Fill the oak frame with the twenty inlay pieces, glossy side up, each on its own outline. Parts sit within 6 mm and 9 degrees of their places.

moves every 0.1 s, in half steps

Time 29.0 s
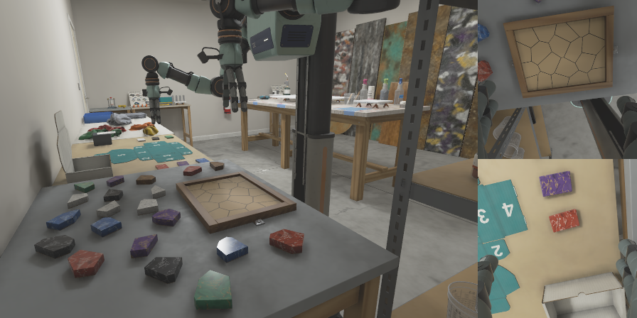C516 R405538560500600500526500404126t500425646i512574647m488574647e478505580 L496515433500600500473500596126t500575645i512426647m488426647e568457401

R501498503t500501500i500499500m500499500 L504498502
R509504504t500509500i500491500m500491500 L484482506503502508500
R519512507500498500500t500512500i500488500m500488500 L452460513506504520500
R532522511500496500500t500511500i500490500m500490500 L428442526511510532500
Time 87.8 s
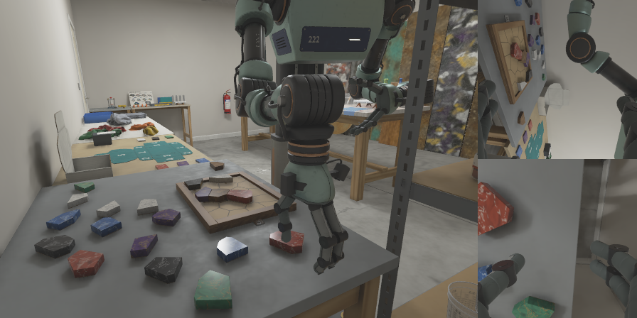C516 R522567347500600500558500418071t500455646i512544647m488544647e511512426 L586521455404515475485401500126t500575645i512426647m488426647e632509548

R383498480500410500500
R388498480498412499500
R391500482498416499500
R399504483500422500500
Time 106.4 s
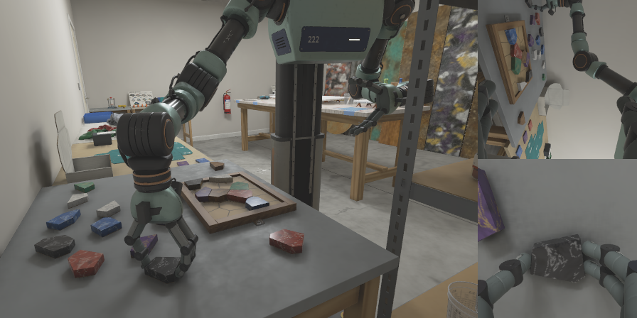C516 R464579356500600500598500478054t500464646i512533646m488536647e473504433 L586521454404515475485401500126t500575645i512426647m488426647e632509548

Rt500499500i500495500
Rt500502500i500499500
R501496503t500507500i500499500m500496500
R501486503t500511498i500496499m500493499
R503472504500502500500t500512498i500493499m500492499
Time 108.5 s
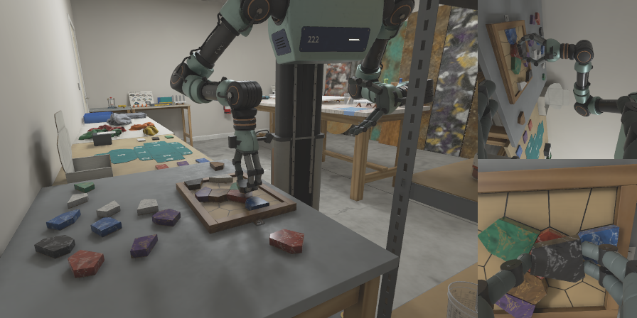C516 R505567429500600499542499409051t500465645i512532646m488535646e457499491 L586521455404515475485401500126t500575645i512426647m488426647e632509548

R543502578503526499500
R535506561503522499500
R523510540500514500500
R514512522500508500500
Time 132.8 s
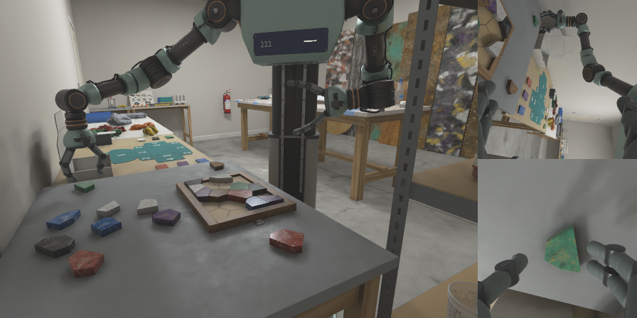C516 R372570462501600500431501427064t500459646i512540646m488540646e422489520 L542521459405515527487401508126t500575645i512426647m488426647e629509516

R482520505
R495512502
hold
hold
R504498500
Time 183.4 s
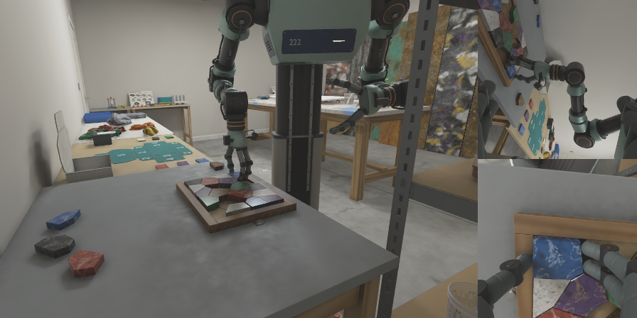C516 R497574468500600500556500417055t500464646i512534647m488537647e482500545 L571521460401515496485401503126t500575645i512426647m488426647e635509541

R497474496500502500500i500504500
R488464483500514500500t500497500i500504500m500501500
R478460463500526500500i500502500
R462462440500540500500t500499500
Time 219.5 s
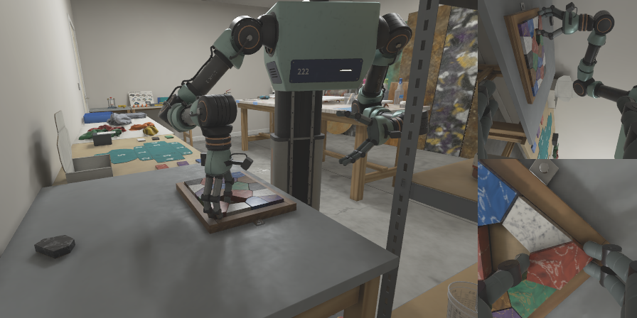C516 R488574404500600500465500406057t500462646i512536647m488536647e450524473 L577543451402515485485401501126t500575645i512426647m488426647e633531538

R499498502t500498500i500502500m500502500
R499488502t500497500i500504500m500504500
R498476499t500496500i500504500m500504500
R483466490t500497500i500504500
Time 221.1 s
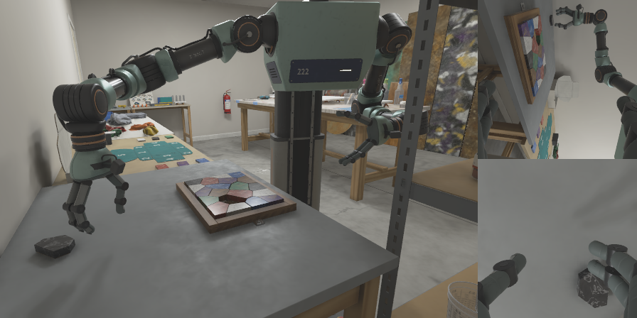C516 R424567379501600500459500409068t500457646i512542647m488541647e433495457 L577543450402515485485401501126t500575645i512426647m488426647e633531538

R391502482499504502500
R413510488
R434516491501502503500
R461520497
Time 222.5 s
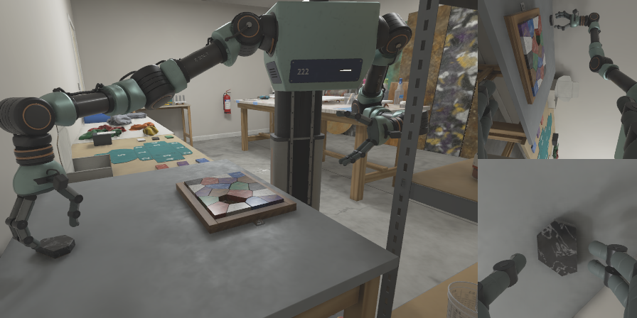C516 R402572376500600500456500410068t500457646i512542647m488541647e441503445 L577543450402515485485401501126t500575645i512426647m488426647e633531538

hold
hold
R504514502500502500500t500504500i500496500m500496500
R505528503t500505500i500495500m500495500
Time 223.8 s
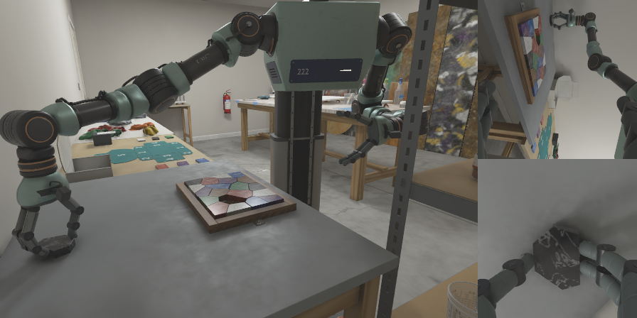C516 R403578376500600500456500410047t500467646i512531647m488532647e443506443 L577543450402515485485401501126t500575645i512426647m488426647e633531538

R501496503t500510498i500495499m500493499
R501484503t500511497i500493498m500492498
R504470502500498500500i500492498m500491498
R516456499500480500500
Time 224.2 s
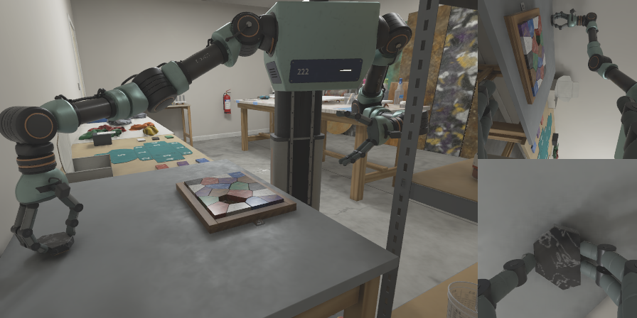C516 R403575376500600500456500410045t500469645i512531646m488531647e442505444 L577543450402515485485401501126t500575645i512426647m488426647e633531538

R533452496500460500500t500510498
R562458494498438499500
R589470494498424499500
R610484497500412500500
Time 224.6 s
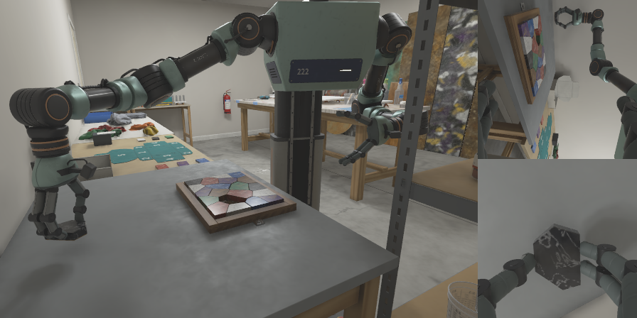C516 R414568374500600500495500400045t500468645i512530646m488531646e438502450 L577543450402515485485401501126t500575645i512426647m488426647e633531538

R616492502500408500500
R619498510501408498500
R620498517501406498500
R618498527501406498500
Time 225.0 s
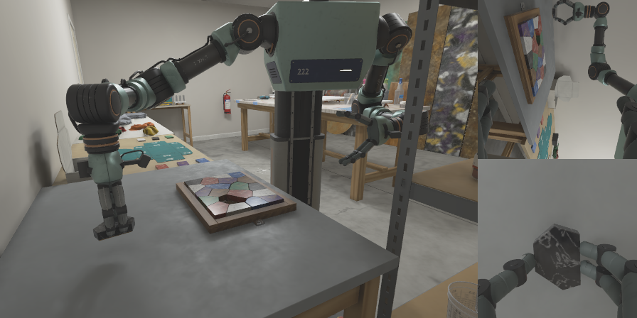C516 R438567375499600500557500418045t500468645i512530646m488531646e438504455 L577543450402515485485401501126t500575645i512426647m488426647e633531538

R614498536500406500500
R611498546501406498500
R609498554501404498500
R601496563501408498500
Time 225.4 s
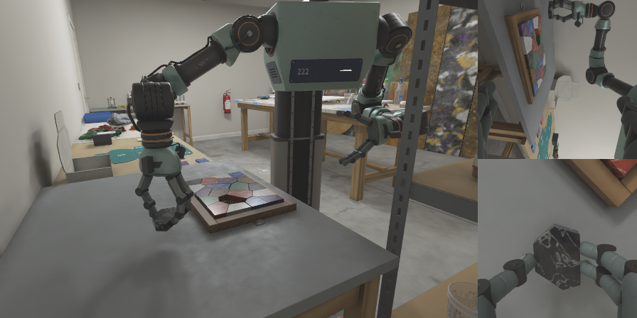C516 R462567384499600500596501474045t500468645i512530646m488531646e438507460 L577543450402515485485401501126t500575645i512426647m488426647e633531538

R596496569501408498500
R589498578501406498500
R584498584500406500500
R575500584500410500500
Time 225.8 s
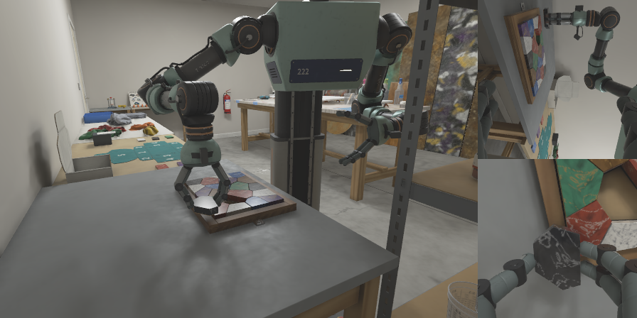C516 R480567400499600500592501539045t500468645i512530646m488531646e438509467 L577543450402515485485401501126t500575645i512426647m488426647e633531538

R565500582501418498500
R550502568501434498500
R538504556503448499500
R526508539502462501500
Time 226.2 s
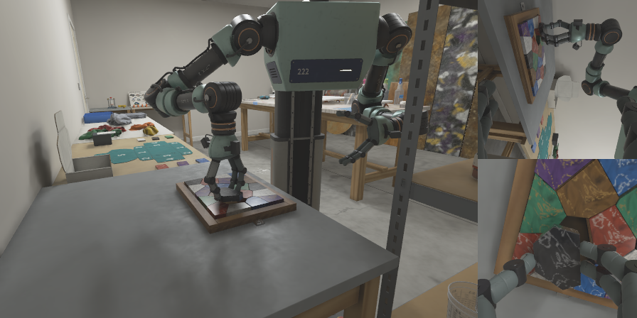C516 R491568414500600500562500578045t500468645i512530646m488531646e441513475 L577543451402515485485401501126t500575645i512426647m488426647e633531538

R515508525500476500500
R507504512500488500500
hold
hold
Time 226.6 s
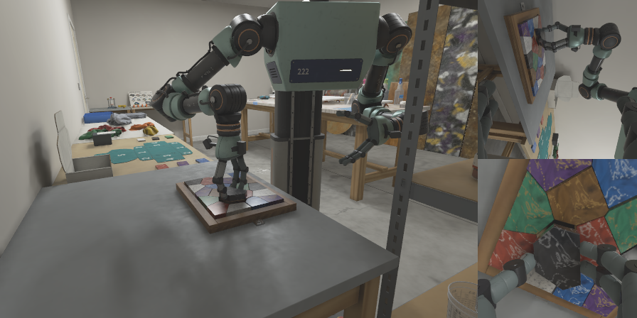C516 R493569417500600500552500585045t500468645i512530646m488531646e443516479 L577543451402515485485401502126t500575645i512426647m488426647e633531538

hold
hold
R500500500
hold
R502500501
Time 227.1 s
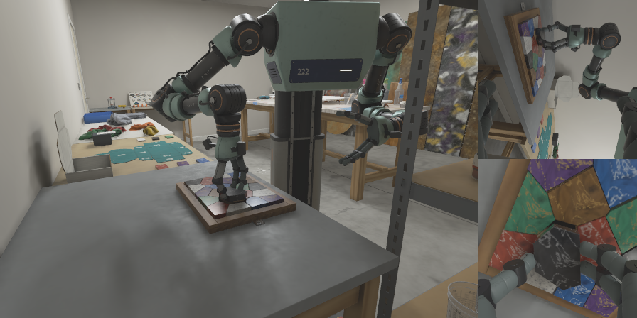C516 R493569417500600500553500585045t500468645i512530646m488531646e443516478 L577543451402515485485401501126t500575645i512426647m488426647e633531538

R502500501
hold
hold
R502500501500498500500
R501504503
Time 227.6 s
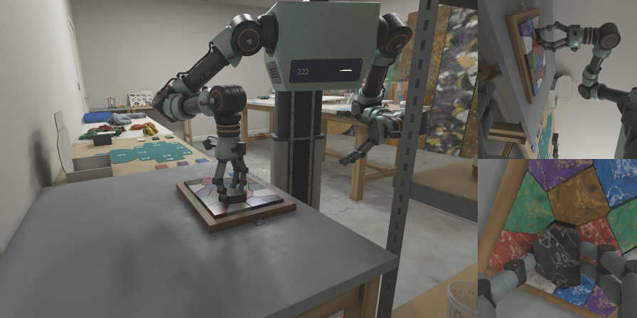C516 R493570417500600500552500585045t500468645i512530646m488531646e444517479 L577543450402515485485401501126t500575645i512426647m488426647e633531538

R501506503
R501508503
R502508501
R500506500
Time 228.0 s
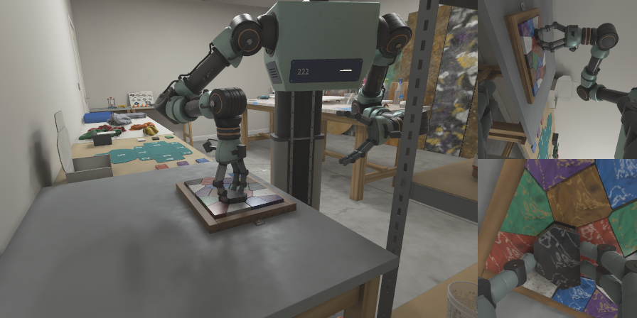C516 R493572417500600500552500585045t500468645i512530646m488531646e446519480 L577543451402515485485401501126t500575645i512426647m488426647e633531538

R500502500
hold
hold
hold
R501500503t500505499i500496499m500496499
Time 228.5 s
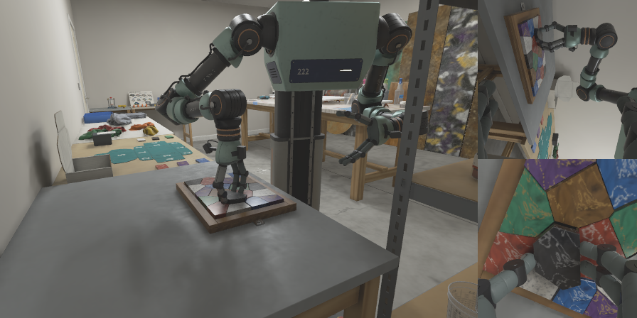C516 R493572417500600500552500585045t500468645i512530646m488531646e446519481 L577543450402515485485401501126t500575645i512426647m488426647e633531538

R502502501t500499500i500499500m500499500
Rt500498500i500502500m500502500
R500498500t500498500i500503500m500503500
R500486500t500497500i500504500m500505500
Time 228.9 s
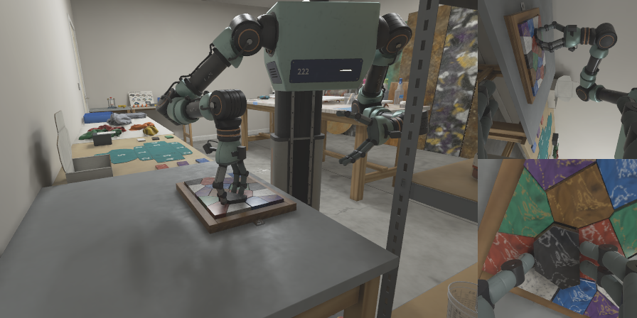C516 R493572417500600500552500585050t500466645i512532646m488533646e446519481 L577543451402515485485401501126t500575645i512426647m488426647e633531538

R500474500500502500500t500493500i500508500m500509500
R500468500500518500500t500485500i500516500m500515500
R499470497500538500500t500478500i500522500m500521500
R495470491500560500500t500476500i500525500m500524500
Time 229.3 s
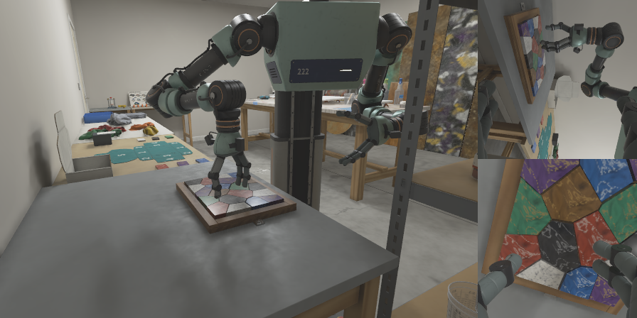C516 R493566417500600500566500575086t500448646i512550647m488551647e440512476 L577543451402515485485401501126t500575645i512426647m488426647e633531538

R493472486500576500500t500477500i500524500m500524500
R490470480500590500500
R489472477500596500500
R487474476500596500500t500497500
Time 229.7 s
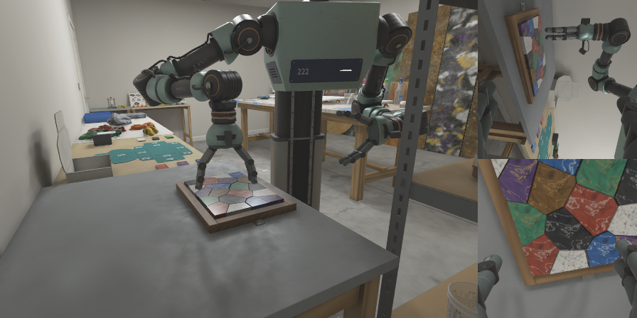C516 R490560413500600500598500521124t500429646i512570647m488571647e435502469 L577543450402515485485401501126t500575645i512426647m488426647e633531538

R487474476500596500500
R487474476500598500500
R487476476500596500500
R486476473500596500500
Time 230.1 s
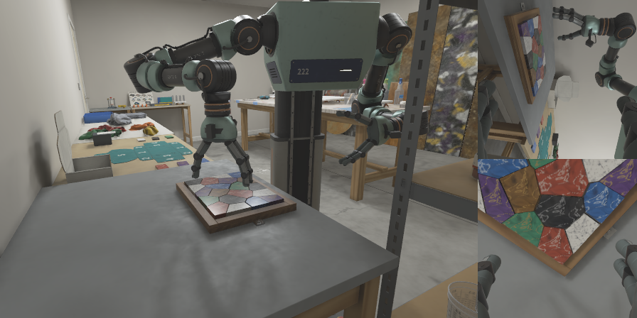C516 R487556407500600500588500453126t500428646i512571647m488571647e431492463 L577543450402515485485401501126t500575645i512426647m488426647e633531538

R486476473500596500500
R488478474499596502500
R488478474499596502500
R486478473500596500500
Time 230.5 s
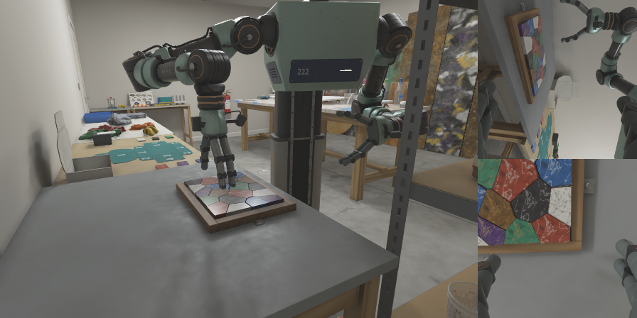C516 R484551401500600500538500407126t500428646i512571647m488571647e431492460 L577543450402515485485401501126t500575645i512426647m488426647e633531538

R483478474500596500500
R486480473499596502500
R488478474499596502500
R486478473500598500500
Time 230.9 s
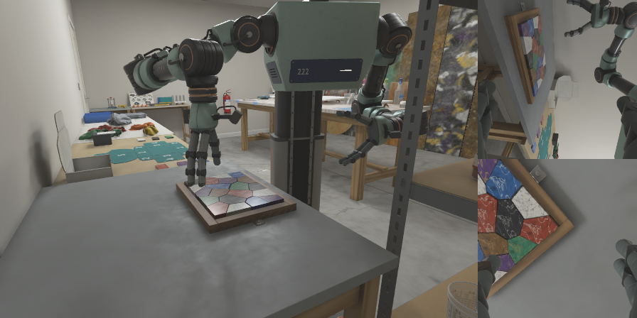C516 R481547396500600500470500405126t500428646i512571647m488571647e433494458 L577543450402515485485401501126t500575645i512426647m488426647e633531538

R484478473500598500500
R486480473499594502500
R486480473499596502500
R486480473499596502500
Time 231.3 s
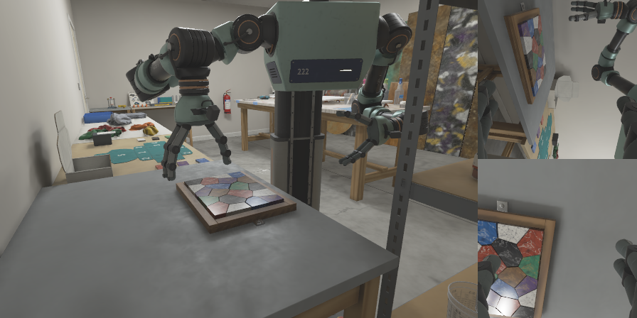C516 R478543390500600500416500446126t500428646i512571647m488571647e435499455 L577543450402515485485401501126t500575645i512426647m488426647e633531538

R486480473500598500500
R487480476500588500500
R486482478499582502500
R489484481499568502500
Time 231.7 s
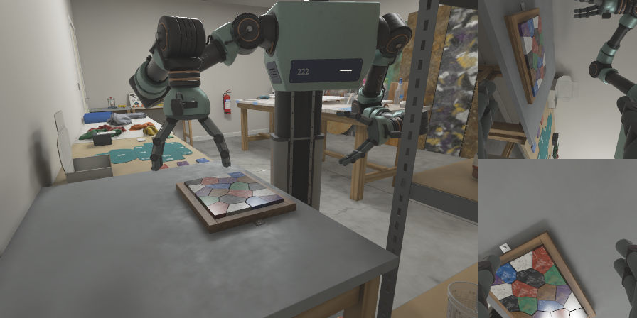C516 R475539384500600500400500505126t500428646i512571647m488571647e438503452 L577543450402515485485401501126t500575645i512426647m488426647e633531538

R493488486500556500500
R495490491500538500500
R498494495499524502500
R500496500499512502500
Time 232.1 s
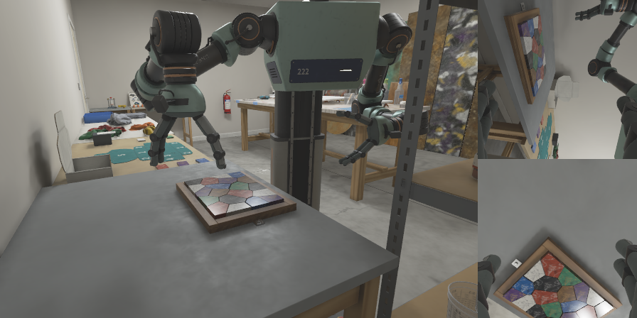C516 R473538382500600500405500530126t500428646i512571647m488571647e440505449 L577543450402515485485401501126t500575645i512426647m488426647e633531538

hold
hold
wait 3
R501496503
hold
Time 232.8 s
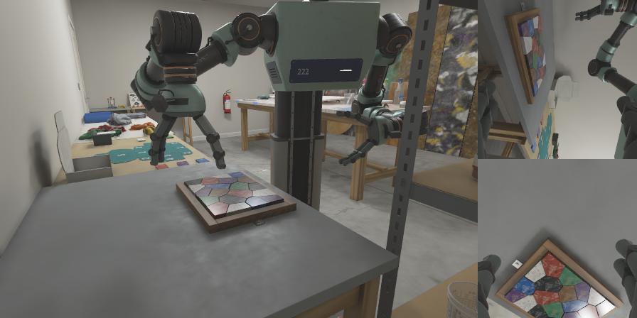C516 R473538382500600500405500531126t500428646i512571647m488571647e440505449 L577543450402515485485401501126t500575645i512426647m488426647e633531538

hold
hold
hold
hold
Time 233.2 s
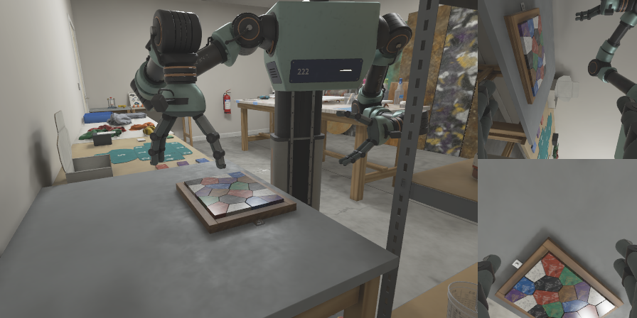C516 R473538382500600500405500531126t500428646i512571647m488571647e440505449 L577543450402515485485401501126t500575645i512426647m488426647e633531538

hold
hold
hold
hold
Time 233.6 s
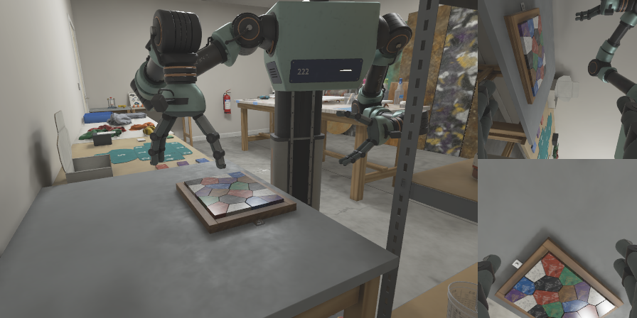C516 R473538382500600500405500531126t500428646i512571647m488571647e440505449 L577543450402515485485401501126t500575645i512426647m488426647e633531538

done
